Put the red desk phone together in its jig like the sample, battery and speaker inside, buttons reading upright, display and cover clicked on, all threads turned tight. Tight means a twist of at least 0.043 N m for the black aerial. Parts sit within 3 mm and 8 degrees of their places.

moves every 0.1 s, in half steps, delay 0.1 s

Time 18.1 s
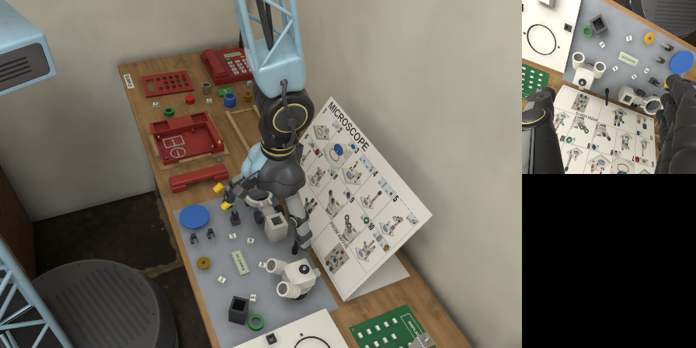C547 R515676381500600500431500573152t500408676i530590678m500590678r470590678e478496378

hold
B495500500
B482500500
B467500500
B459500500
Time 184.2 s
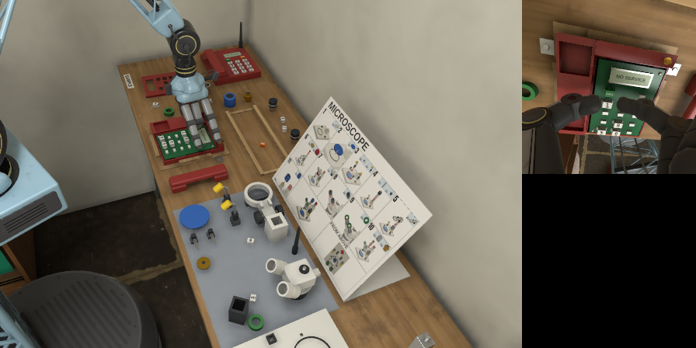C547 R460720507503600494560494420020t500477658i530624657m500520660r470624657e392559483

R506492537498424501500
R506500535498424501500
R508500538498424499500
R508500538496424499500
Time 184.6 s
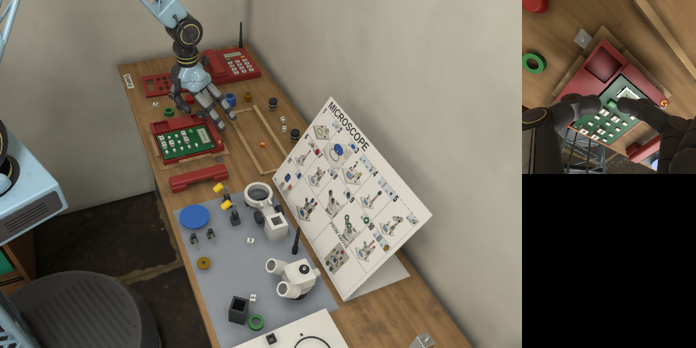C547 R462719515506600494593492465020t500477658i530624657m500520660r470625657e396558482

R507502540496424499500
R508502538498424499500
R506500537499424498500
R506500535499426498500
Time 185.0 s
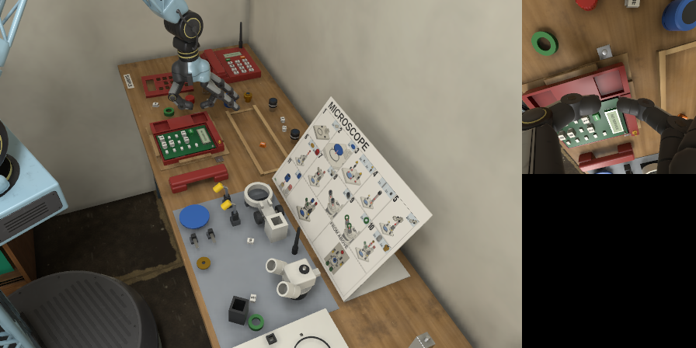C547 R463719524510599496598491520020t500477658i530624657m500520660r470625657e401559480

R506502537499426498500
R508502538499424498500
R506500535499424496500
R506500535501424496500
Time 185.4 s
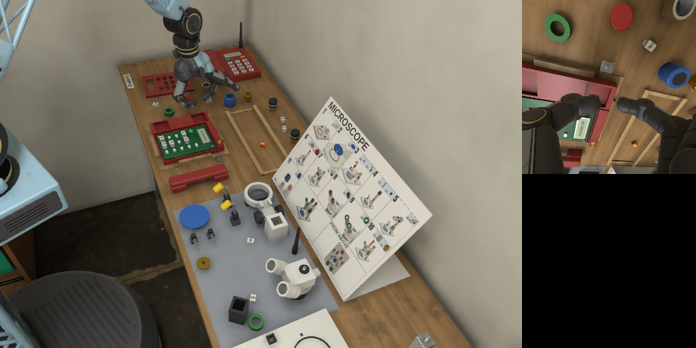C547 R465720532513599500572490569020t500477658i530624657m500520660r470625657e407559478

R508500536501424496500
R510500536501424496500
R506502537501426496500
R508502538501426496500
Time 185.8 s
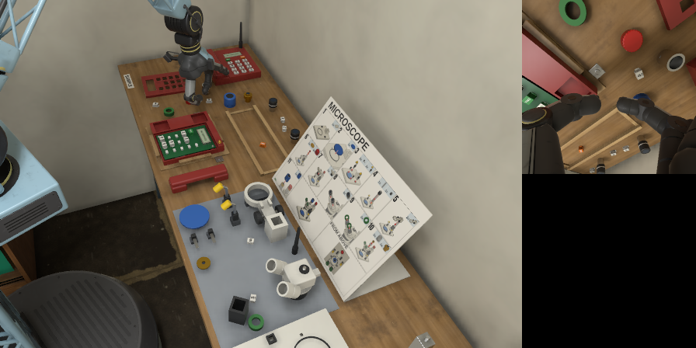C547 R466720539514599507524489597020t500477658i530624657m500520660r470625657e415560474

R508500536503424497500
R508500536502424499500
R508502536502424499500
R509510534504430499500
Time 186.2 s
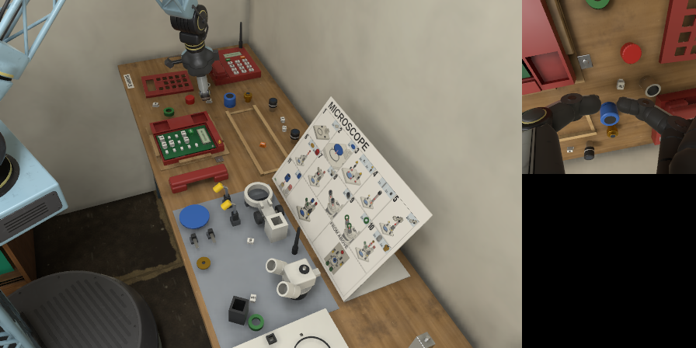C547 R468720547509599515469489594020t500477658i530624657m500520660r470625657e428564469

R507516531504436499500
R508526523504450499500
R505532518502466499500
R502526509502482501500
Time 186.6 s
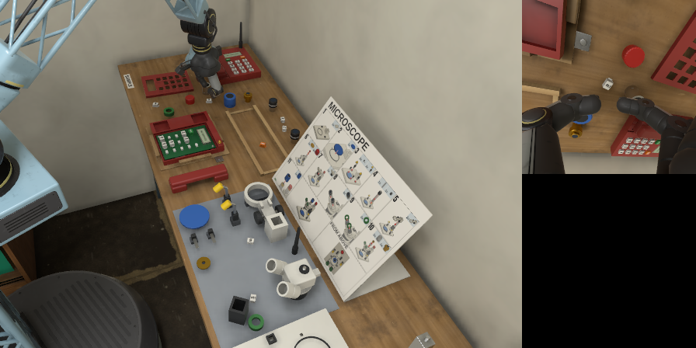C547 R469725553504598519436488576020t500477658i530624657m500520660r470625657e440571466

hold
hold
hold
R500480500500488500500
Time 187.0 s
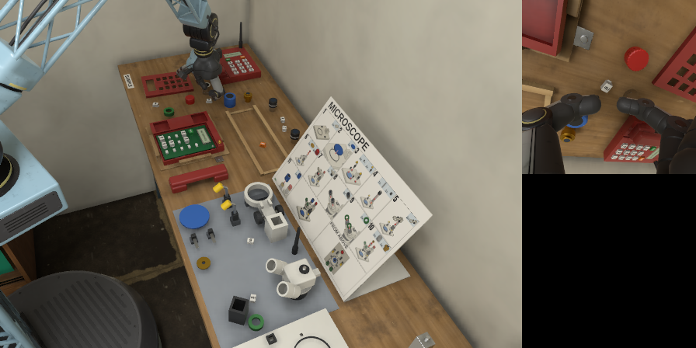C547 R469727553503598520434487574020t500477658i530624657m500520660r470625657e441573465

R500462500498474501500
R502458499497458503500
R501474502494444505500
R503488503493436504500
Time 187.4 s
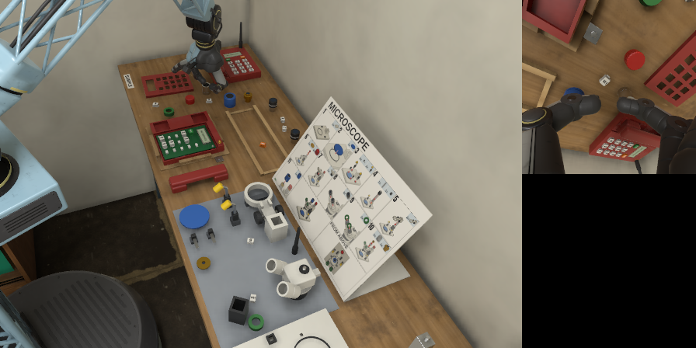C547 R469720553496598517416488553020t500477658i530624657m500520660r470625657e448573458

R501494502493434504500
R501496502493434504500
R501498502493434502500
R501500504491434502500
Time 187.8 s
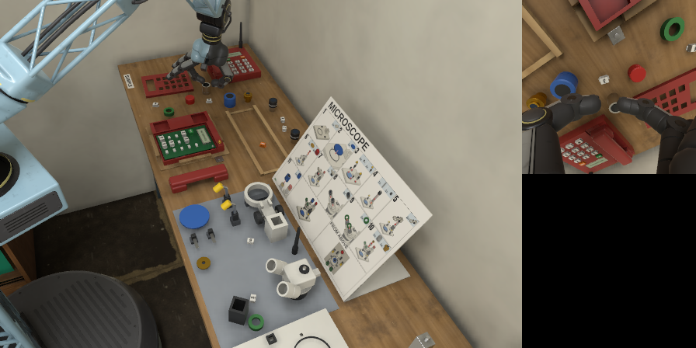C547 R469719554488599508401487508020t500477658i530624657m500520660r470625657e456582456

R498504506492434500500
R499516504492440500500
R499528502494450498500
R499534502496466499500
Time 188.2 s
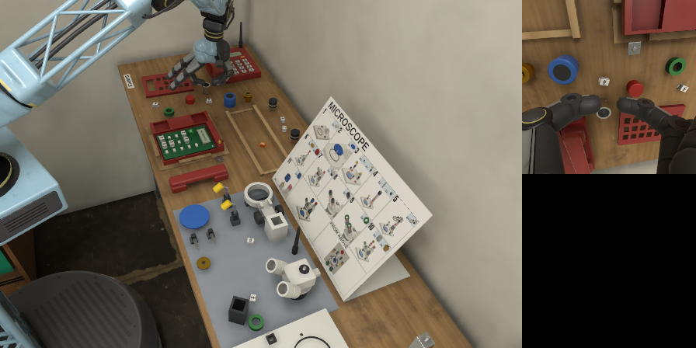C547 R469722554487599497407487466020t500477658i530624657m500520660r470625657e459591460

R499534502498482499500
R500522500
hold
R500498500501500498500
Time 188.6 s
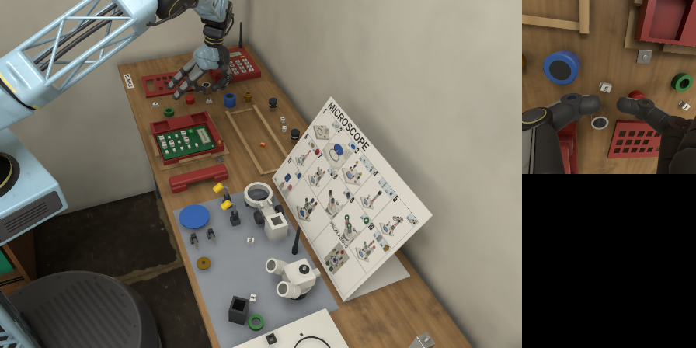C547 R469727554488599495410486458020t500477658i530624657m500520660r470625657e460594462

R500498500
hold
R500506500
R500510500
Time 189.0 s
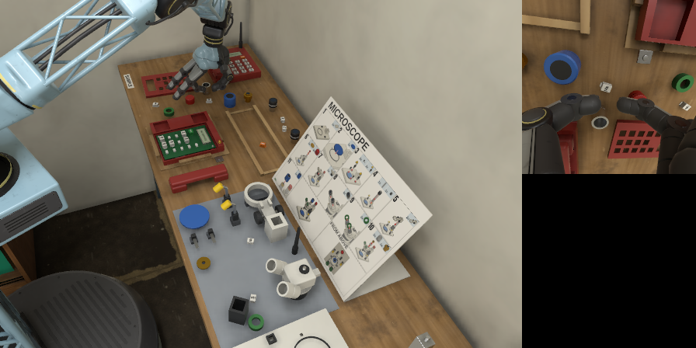C547 R469727554488599495410487458020t500477658i530624657m500520660r470625657e459594462

R501512498
R501510498
R501510498
R500512500
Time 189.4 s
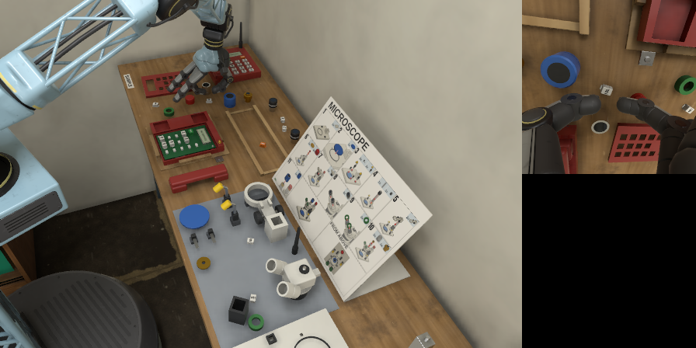C547 R469729554488599495410487458020t500477658i530624657m500520660r470625657e460596463

R500512500
R501512498
R501512498
R501512498
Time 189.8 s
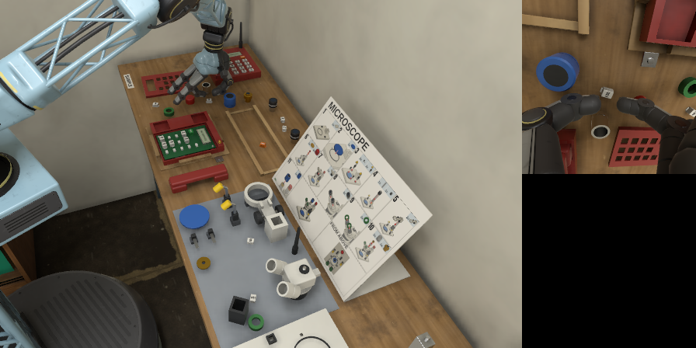C547 R469732554488599495410487458020t500477658i530624657m500520660r470625657e460597463

R500512500
R500512500
R500510500
R500510500
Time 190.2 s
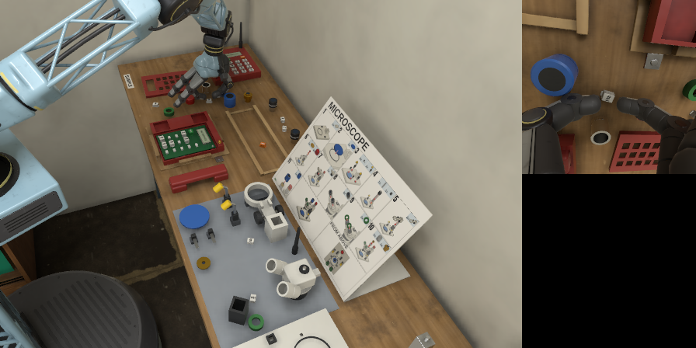C547 R469734554488599495410487458020t500477658i530624657m500520660r470625657e460599464

R500510500
hold
hold
hold
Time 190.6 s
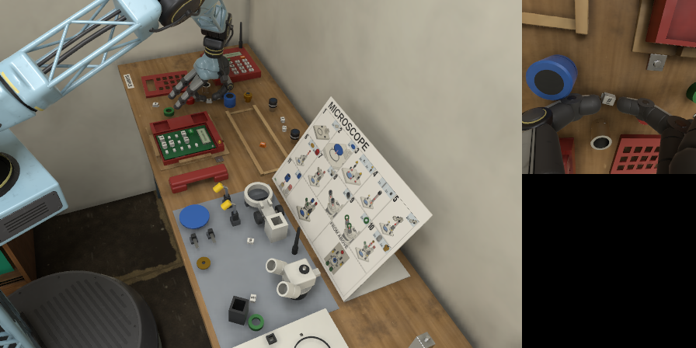C547 R469736554488599495410487458020t500477658i530624657m500520660r470625657e460599464

Rt500504500m500497500
Rt500505500m500495500
hold
Rt500504500m500495500
Rt500503500m500495500
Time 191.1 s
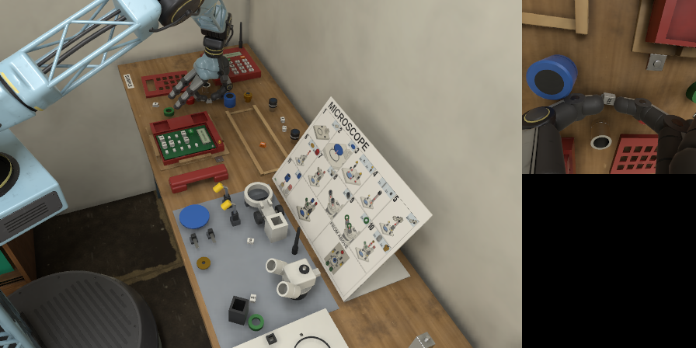C547 R469736554488599495410487458011t500482658i530624657m500516660r470625657e460599464

Rt500503500m500495500
Rt500499499i500499501m500498498r500498502
Ri500498502r500495504
Ri500497503m500499498r500494505
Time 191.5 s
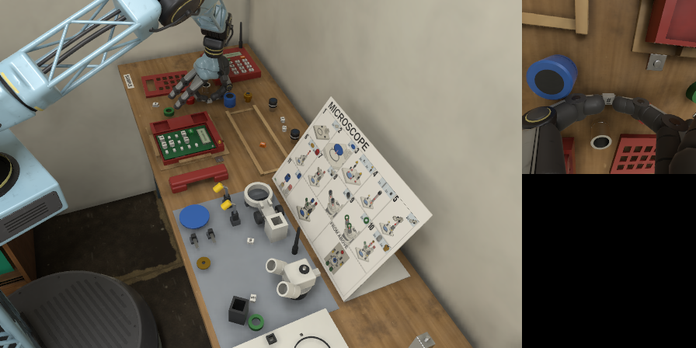C547 R469736554488599495410487458010t500481658i530624657m500514660r470623658e460599464

Rt500502499i500496504m500498499r500494505
Ri500495504m500498500
Ri500494505r500497503
hold
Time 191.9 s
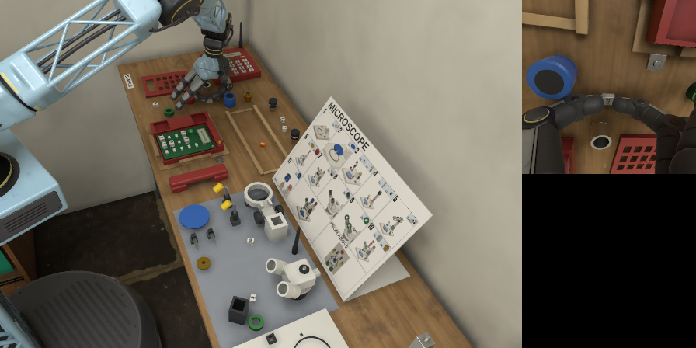C547 R469736554488599495410487458010t500482658i530618662m500515660r470618663e460599464

R501486498500502500500i500496503m500497499r500498502
R499460496500506500500t500502499i500496503r500501499
R496444486500522500500i500496503r500501499
R490446472500548500500i500497502r500501499
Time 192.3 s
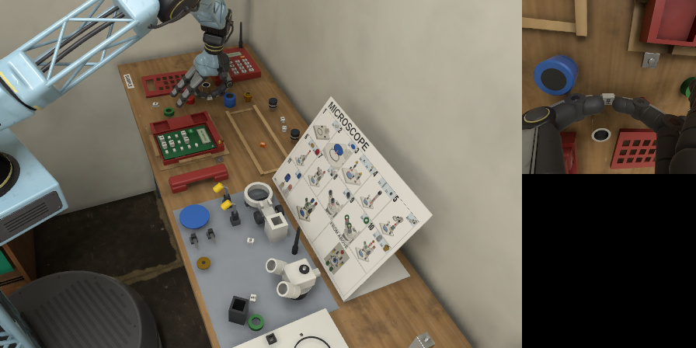C547 R469729553488599496407487464010t500482658i530614666m500515660r470616665e459594462

R489464461500568500500
R487478459499574502500i500498501r500502498
R485490458499576502500
R485494458500576500500
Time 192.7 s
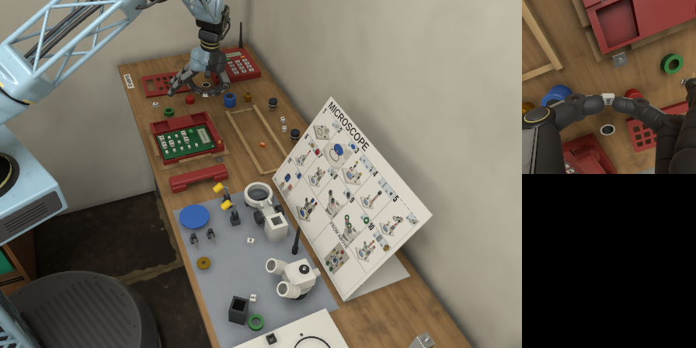C547 R466724545487599502402487515010t500482658i530611667m500515660r470613667e455580456

R485492458500574500500
R485492458500574500500
R485492458499576502500
R485492458499576502500
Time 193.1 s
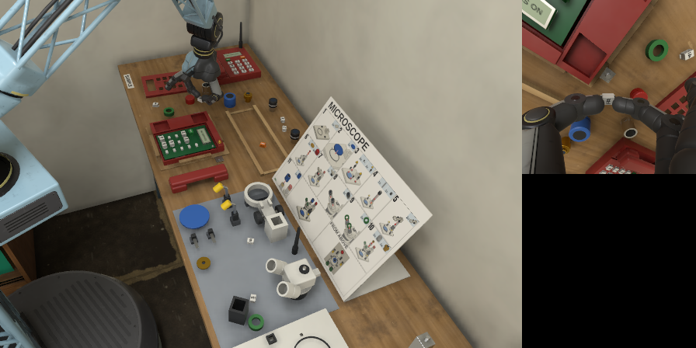C547 R463722536491599509425487565010t500482658i530611668m500515660r470612668e447568454

R485492458500574500500
R485494458498574499500
R483492459498574499500
R485492460500574500500
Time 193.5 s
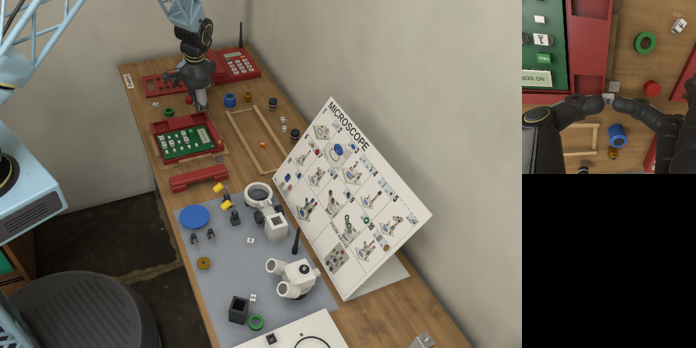C547 R460721528497599512470487595010t500482658i530611668m500515660r470612668e436559455

R485492460500574500500
R485492460499576502500
R484494462498576501500
R485494460498574499500
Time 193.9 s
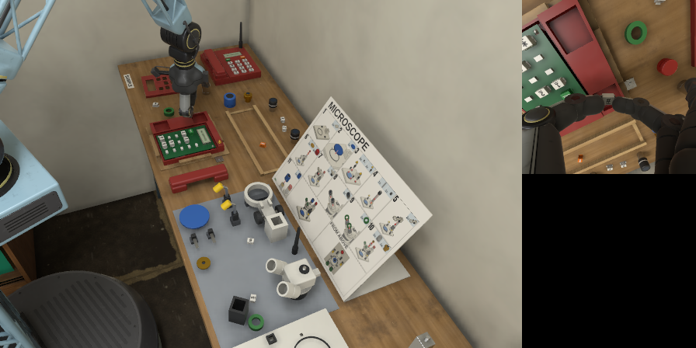C547 R457719519503599513525487596010t500482658i530611667m500515660r470612668e423552457

R484494462498574499500
R483496459498574499500
R485498460498574499500
R484500462500574500500
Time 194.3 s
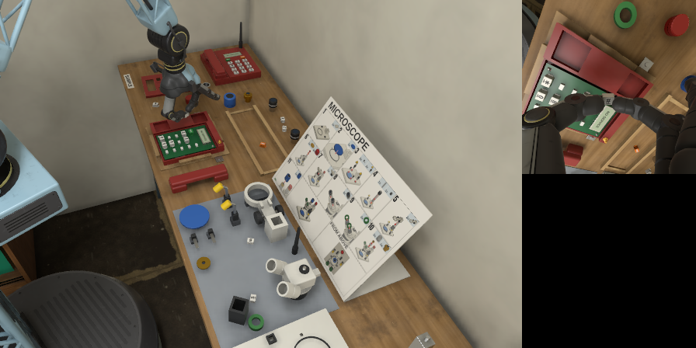C547 R454718511509599509571487569010t500482658i530611667m500515660r470612668e410548462

R484500462500576500500
R485500460498576501500
R484500462498574501500
R487500461498574499500
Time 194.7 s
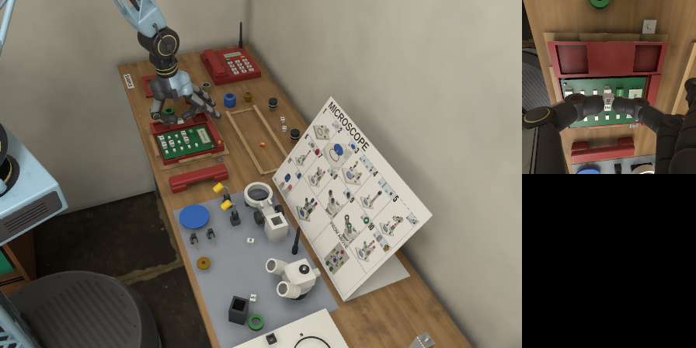C547 R451718502511599503597488521010t500482658i530611667m500515660r470612668e399547467

R487500461498574499500t500502500m500496498r500505496
R484500462498574499500
R486500462498574501500
R486500462500576500500
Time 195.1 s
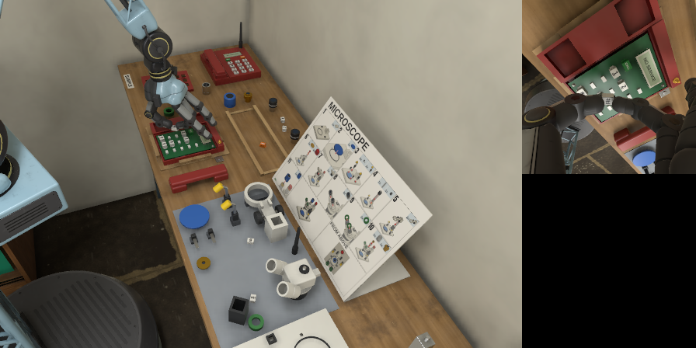C547 R448718494511599496594488467010t500481659i530611667m500514660r470612667e389547472

R487502461500576500500
R485502460498574501500
R488506463498570501500
R489516466498566499500
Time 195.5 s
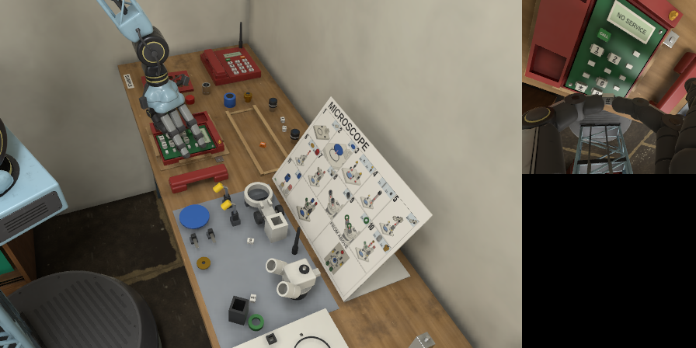C547 R445718486507599491563488423010t500481659i530611667m500514660r470612667e383550476

R492526471500552500500e493526531
R493534481499536502500e508528529
R497530489498520499500
R499516496500508500500
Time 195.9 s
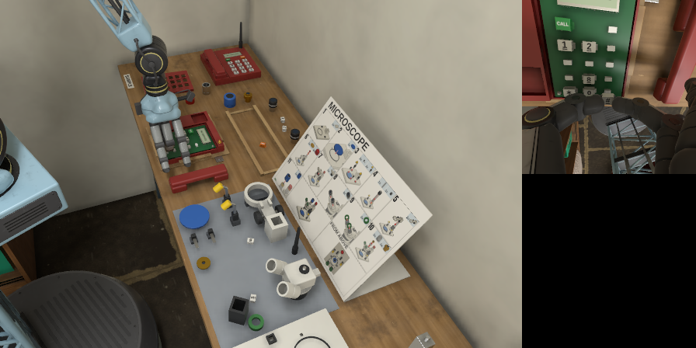C547 R444724481505599489538488408010t500481659i530611667m500514660r470612667e383555481

hold
hold
hold
R498502499t500503498i500499501r500504497
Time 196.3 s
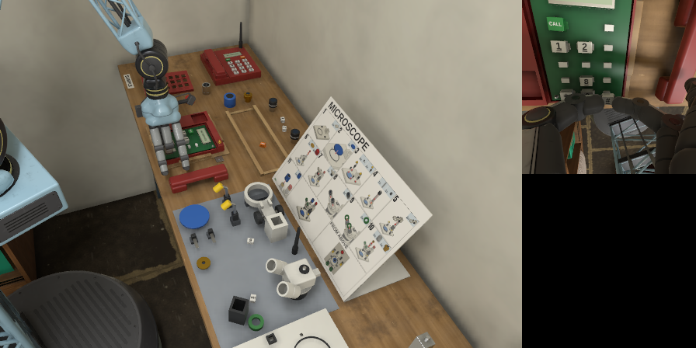C547 R444725481504599489538488408010t500481659i530611667m500514660r470612667e384555481

R498508499500498500500
R498512499i500498501r500503498
R500512500i500498501
R501510498
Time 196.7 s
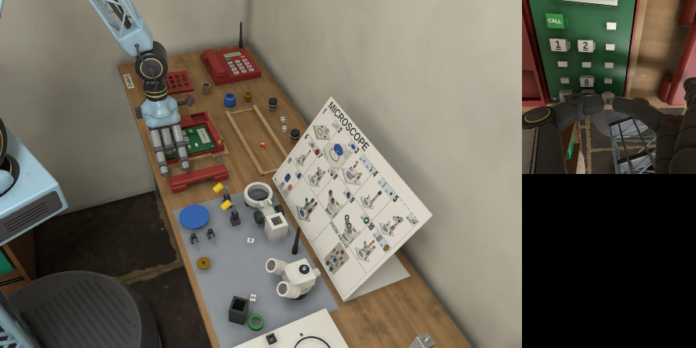C547 R443727481504599489538488408010t500482658i530609669m500514660r470615666e385556482

R502510499
R500500500
hold
hold
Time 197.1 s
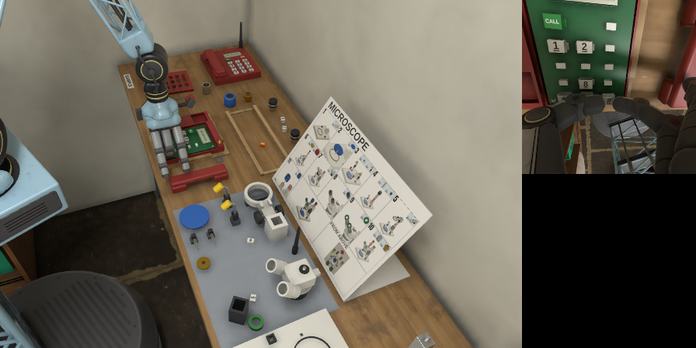C547 R444727481504599489538488408010t500482658i530608669m500515661r470615665e386556482

hold
hold
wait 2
R500498500500502500500
R499496502500504500500
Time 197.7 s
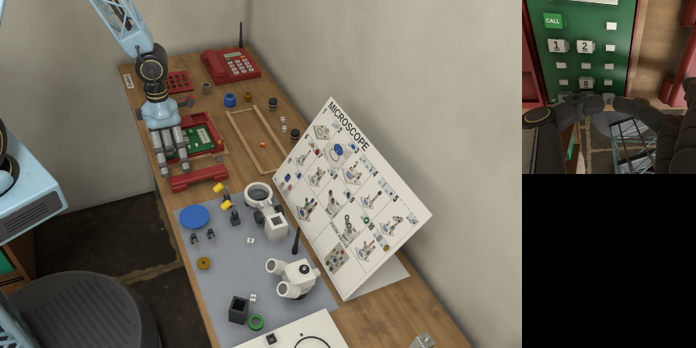C547 R443727481504599489538488408010t500482658i530608669m500515661r470615665e385556482

R499498502
R500504500
R501508498
R500508500
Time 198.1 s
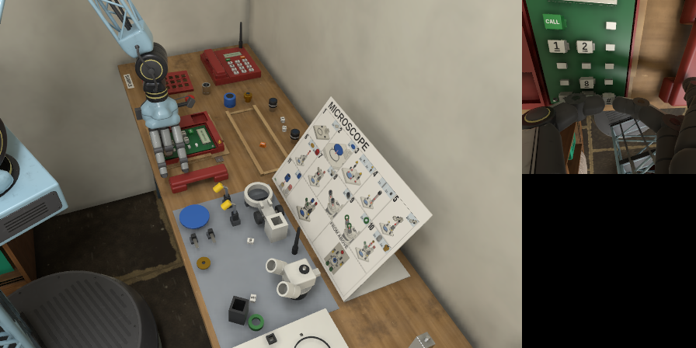C547 R443728481504599489537488408010t500482657i530608669m500515661r470615665e385556483

R500498500
R500498500
hold
hold
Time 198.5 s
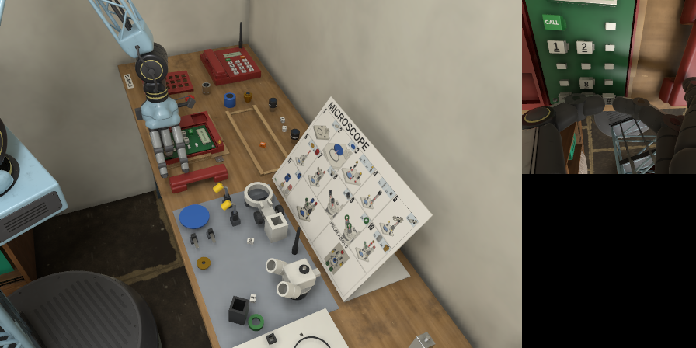C547 R443728481504599489537488408010t500482658i530608669m500515661r470615665e385556483

hold
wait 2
R500496500500502500500t500501500m500495497
R498496499
R498500499
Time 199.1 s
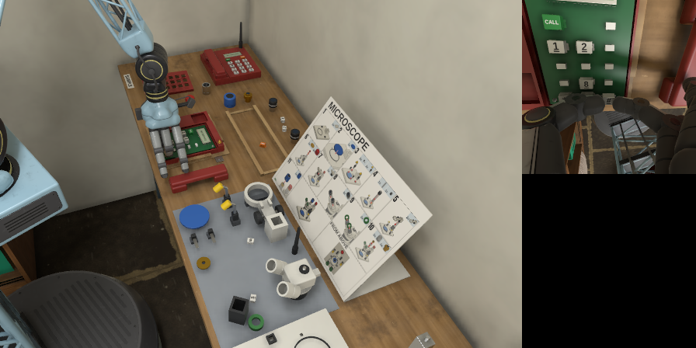C547 R443727481504599489536488407010t500482658i530608669m500515660r470615665e385556482

R500506500
R502510501
R500500500
hold
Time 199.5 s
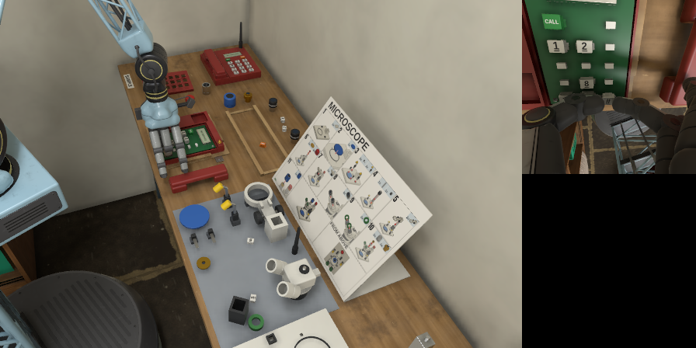C547 R443728481504599489536489407010t500482657i530608669m500515660r470615665e385556482

hold
hold
hold
hold
hold
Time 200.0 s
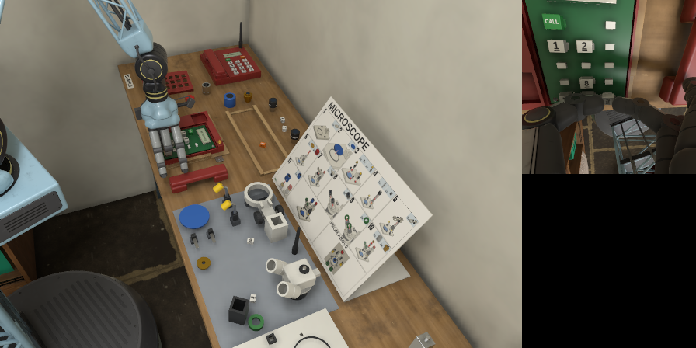C547 R443727481504599489536488407010t500481658i530608669m500514660r470615665e385556482

R502498499498498499500
R502498499498496499500
R501502498
R500506500
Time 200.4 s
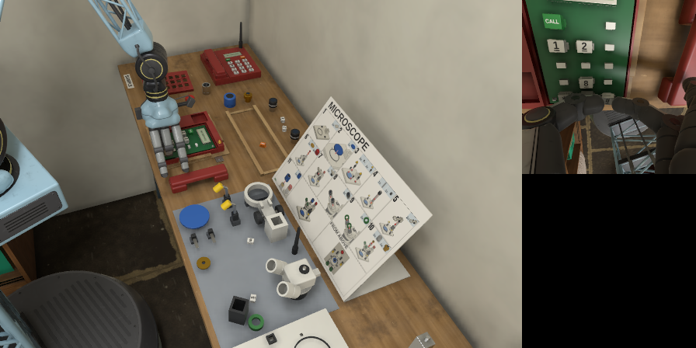C547 R443727481504599488538488408010t500481658i530608669m500514660r470615665e385556483

R500500500
hold
hold
hold
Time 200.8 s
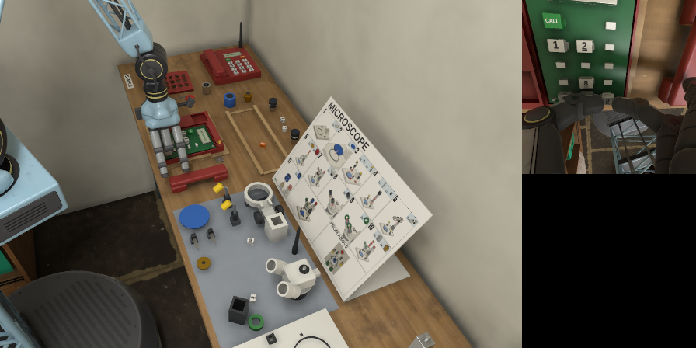C547 R443727481504599488538488408010t500481658i530608669m500514660r470615665e385556483

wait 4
R500498500
hold
R500504500t500503499m500497499
R500508500
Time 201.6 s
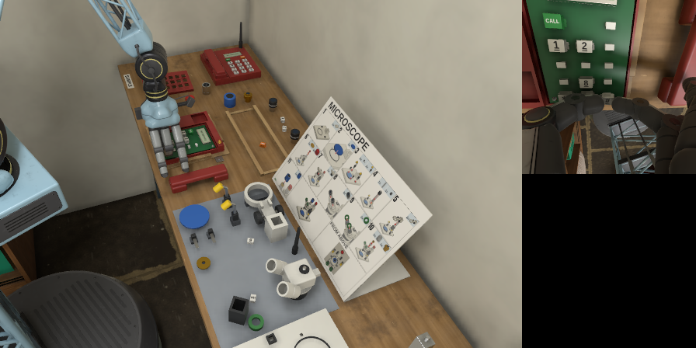C547 R443727481504599488538488408010t500481658i530608669m500514660r470615665e385556483

R500500500
hold
hold
hold
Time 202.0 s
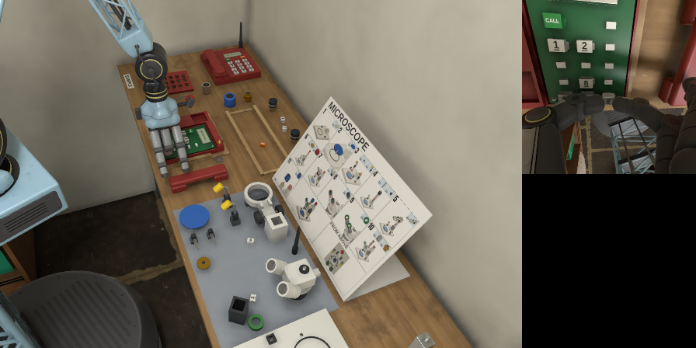C547 R443727481504599488538488408009t500482658i530608669m500515660r470615665e385556483

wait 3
R502498501
R500496500
R500498500
R500504500
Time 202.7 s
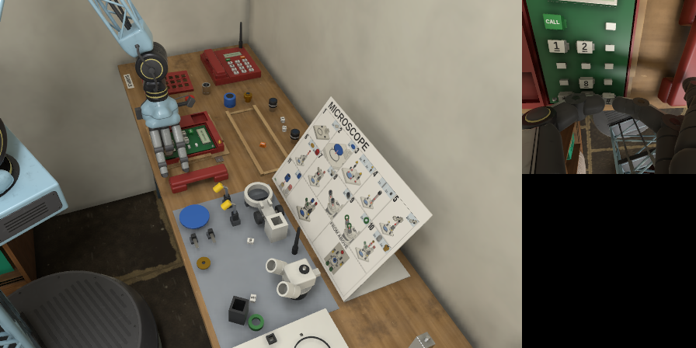C547 R443727481504599488538488408009t500482658i530608669m500515660r470615665e384556483

R500508500
R500508500
R500498500
R500498500
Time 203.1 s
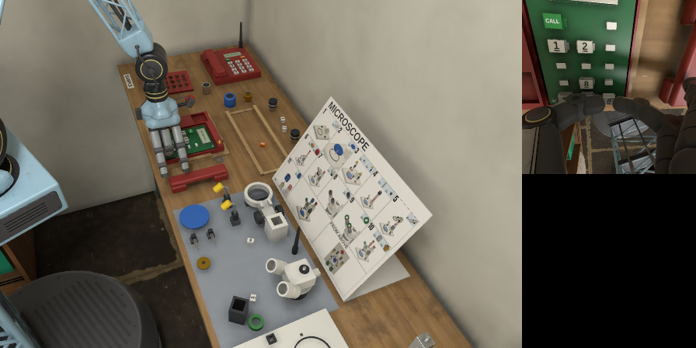C547 R443728481504599489538488408010t500483658i530608669m500515661r470615665e385556483

hold
hold
hold
hold
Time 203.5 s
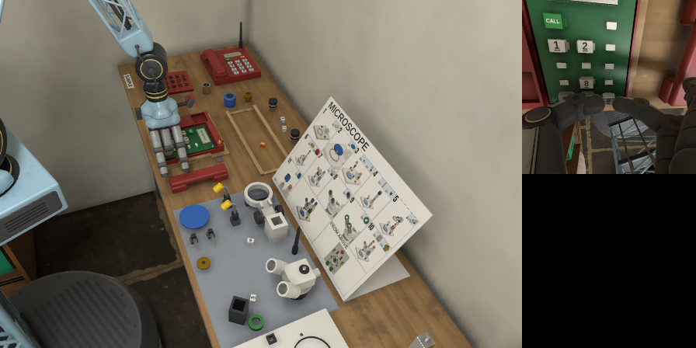C547 R443727481504599488538488408009t500482658i530608669m500515661r470615665e385556483

Rt500501499m500497498
Rt500501500m500499500
Rt500499500m500501500
hold
Rt500498500m500502500
Rm500502500
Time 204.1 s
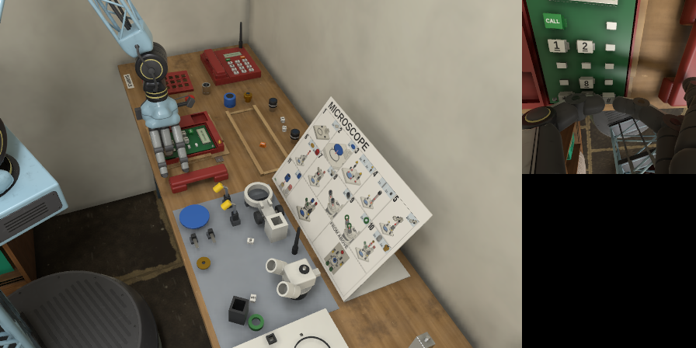C547 R443727481504599488538488408010t500482658i530608669m500515661r470615665e384556483

R502490501500498500500t500498500
R506466502500494500500t500498500
R516450509500480500500t500499500i500506496r500503497
R534454519499454502500i500511493r500506495
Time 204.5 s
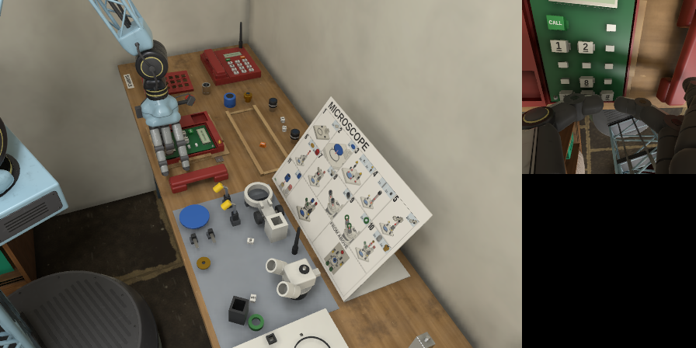C547 R444723482505599489541488409014t500480658i530608669m500517661r470615665e382553480

R552470528499434502500t500501500i500512492r500508493
R559486532498426501500i500509493
R559494534498424501500i500505495r500504496
R559498534498424501500i500503497
